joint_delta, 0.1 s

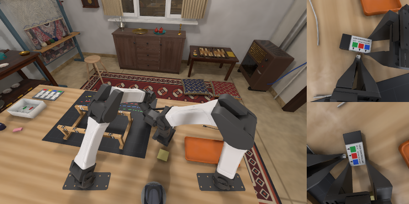R joints 55 13 118 45 101 -95, 309 -80 875, 19 -6 -98, -51 -86 -5, 40. L joints 34 42 85 51 56 93, 351 -54 874, -28 -49 -83, -86 52 -1, 9. Camera -79 1 1508, 71 0 -71, 1 -100 0

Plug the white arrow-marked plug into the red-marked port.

R500500500500500500490 L502498504495500507491
